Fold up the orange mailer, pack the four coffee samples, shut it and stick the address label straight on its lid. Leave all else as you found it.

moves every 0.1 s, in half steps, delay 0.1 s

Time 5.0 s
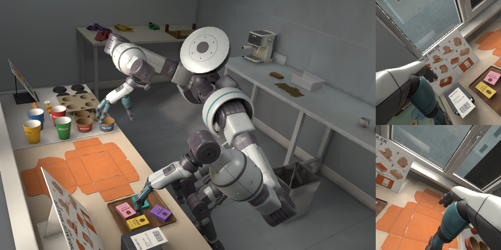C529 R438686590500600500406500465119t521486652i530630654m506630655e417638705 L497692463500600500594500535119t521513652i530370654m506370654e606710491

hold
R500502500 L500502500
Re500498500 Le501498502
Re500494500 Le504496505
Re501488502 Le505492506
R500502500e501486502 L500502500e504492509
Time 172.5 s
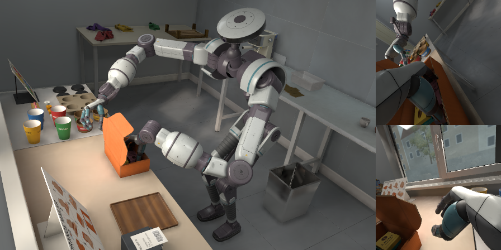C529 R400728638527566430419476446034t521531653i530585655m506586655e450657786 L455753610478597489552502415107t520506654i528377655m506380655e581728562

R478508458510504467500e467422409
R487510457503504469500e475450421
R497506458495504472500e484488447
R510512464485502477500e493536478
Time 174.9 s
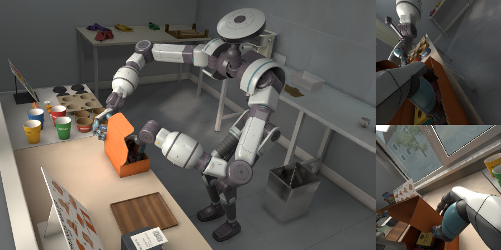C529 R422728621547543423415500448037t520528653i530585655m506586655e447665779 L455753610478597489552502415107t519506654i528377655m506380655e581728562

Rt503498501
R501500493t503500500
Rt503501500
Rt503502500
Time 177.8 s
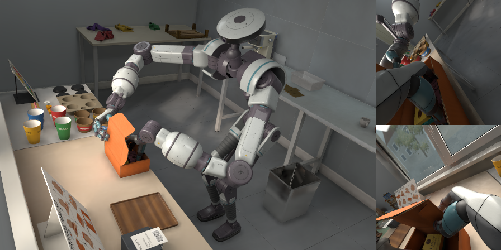C529 R424725615547542423415500448005t521544652i530568653m506572653e446666774 L455753610478597489552502415107t520506654i528377655m506380655e581728562

R499500504m500502500
R499502507t500499500i500501500
R498502509t501500499i500501499m500501499 L498522499
R497502510t501500499m500501499 L498518499
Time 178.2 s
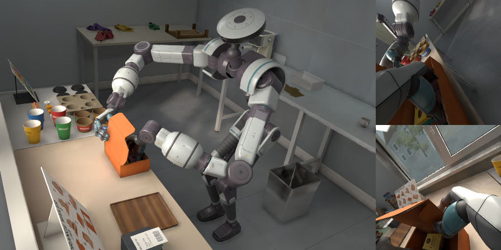C529 R424725615547542423415500448011t521541652i530571654m506575654e446666775 L455753610478597489552502415107t520506654i528377655m506380655e581728562

R493502518t501496499i500504499m500504499 L497502497
R485502530t501490500i499512500m500510500 L496478499
R479502543t501485501i499518500m500514500 L497454500
R476502553t501485501i499516501m500510501 L499436502t501497500i500502500
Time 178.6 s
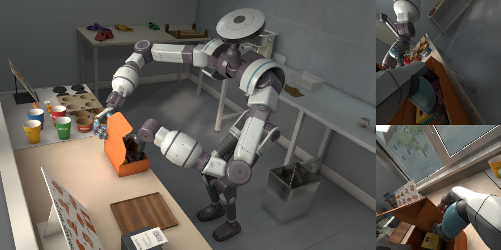C529 R422725620547542423415500448028t522533652i530580653m506583653e447664777 L454750610479597488552501415099t521500655i530381656m506380655e580727561

R479500550t500490501i500506501m500504501 L500444500498500499500
R483500538t500499501 L498464499t500509498i500495499m500497500
R491504523t499504500 L498486499
Lt500508498i500495499
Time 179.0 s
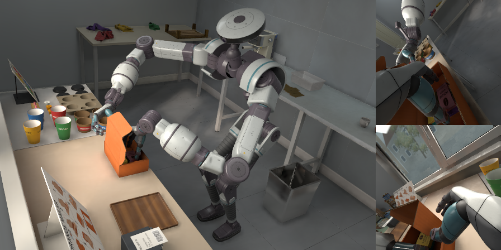C529 R418725629547542423415500448047t522522653i530590654m506590654e448659782 L454740609479597487552500415103t521502655i530380656m506379655e576723559

R499502502i500499500
hold
hold
hold
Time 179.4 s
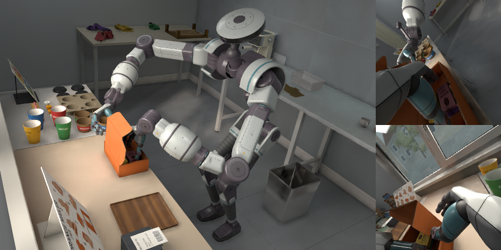C529 R418725630547542423415500448043t521526653i530589654m506590654e448658783 L454740609479597487552500415110t521507653i530377655m506377655e576723559

hold
R503500500
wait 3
R500500500
Re503510505
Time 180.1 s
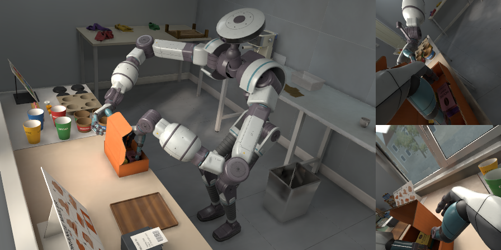C529 R418725630547542423415500448043t521526653i530589654m506590654e448658783 L454740609479597487552500415110t521507653i530377655m506377655e576723559

Re506520508
Re506522508
hold
Re505516507
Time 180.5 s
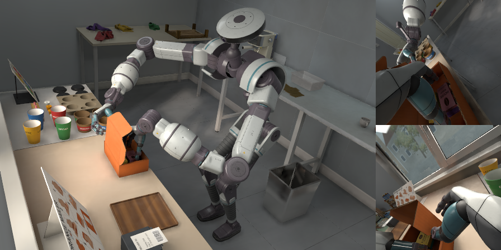C529 R418725630547542423415500448043t521526653i530589654m506590654e449661784 L454740609479597487552500415110t521507653i530377655m506377655e576723559

Re505516507
Re505516507
R500498500e505514507
Re506516508
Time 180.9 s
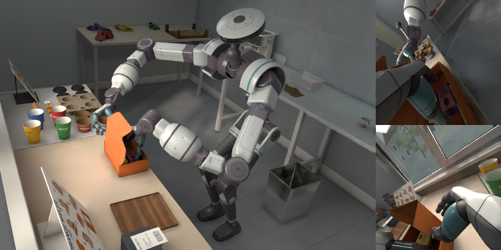C529 R418725630547542423415500448043t521526653i530589654m506590654e450663785 L454740609479597487552500415110t521507653i530377655m506377655e576723559

Rt500498500i500503500m500503500 L502498501t500498500m500501500
R500502506499500504500t500495500i500506500m500506500 L508490499t500495500i500504500m500504500
R501500511498498512500t500491500i500509500m500509500 L518478494t500492500i500507500m500508500
R502502520496496520500t500489500i500511500m500510500 L532468478504494498500t500490500i500510500m500510500
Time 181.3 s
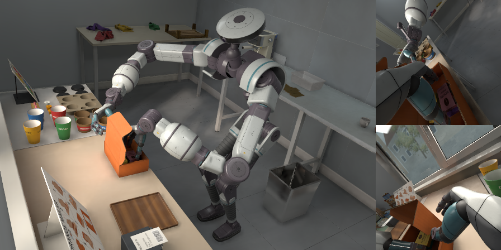C529 R418726630547543423415498448050t521523653i530593654m506594654e451666786 L455739609479597487552500415104t521504653i530379655m506380655e576723559

R501502527492496528500t500488500i500511500m500511500 L545462462510490498500t500489500i500510500m500511500
R501504533491496532500t500488500i500511500m500511500 L547472438515484497500t500489500i500510500m500511500
R500502537491496535500t500489500i500511500m500511500 L546482418520478496500t500489500i500510500m500511500
R501504535491494535500t501489500i500511500m500511500e543566539 L545494407522474493500t500489500i500510500m500511500
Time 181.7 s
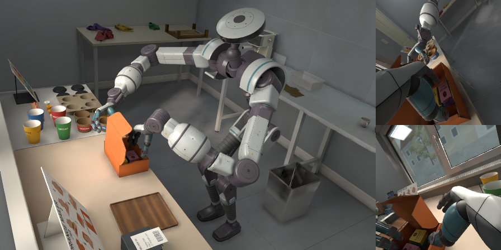C529 R418726636539549422419479446078t521509653i530607655m506607654e456675793 L464732600481598493559506420078t521491653i530392655m506393655e585721554

R501506535491494535500t501489500i500511500m500511500e545566536 L545496404524472494500t500490500i500510500m500511500
R501506535491494535500t500488500i500511500m500511500e547566532 L541498406524472494500t500491500i500510500m500511500
R500502537490494536500t500489500i500511500m500511500e548562530 L537498408524472494500t500491500i500511500m500511500
R503506537493494536500t500492499i500505500m500509500e545554525 L523500420524472494500t500491500i500511500m500506500
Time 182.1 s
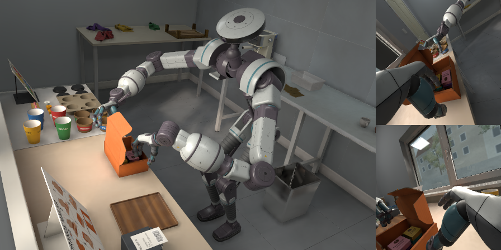C529 R418727644529554421430456444107t521494653i530622655m505621655e465687801 L473731581486599507575515435052t521479653i530405655m506407655e601720550

R505506531496494536500i500504499e537542521 L510498432524472494500t500492500i500506500m500506500
R513504522500490534500i500501500e523520517 L500500445524472494500t500497500i500505500
R519504511507488532500t500499500e507496511 L495500451524472494500t500497500
R524498502512488532500 L492498451524472494500t500498499i500504499m500502499
